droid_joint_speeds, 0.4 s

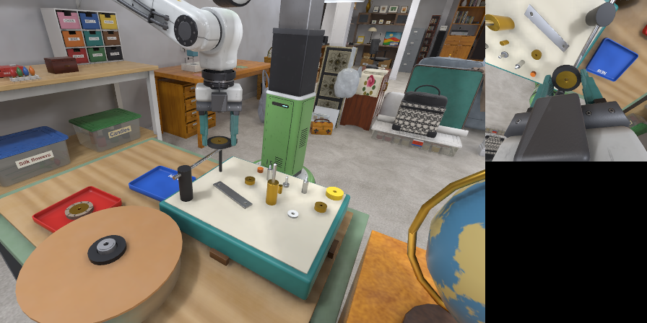R joints 15 95 -113 118 -97 67 -124, 602 226 972, 0 0 -100, 73 -68 0, 55. Torso joints 510. Base. Camera 981 618 1208, -67 -57 -47, -66 75 4

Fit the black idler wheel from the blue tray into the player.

[-0.66, -0.13, 0.09, -0.26, 0.01, 0.11, 0.42, 0.52, 0.000, 0.000, 0.000, 0.000]
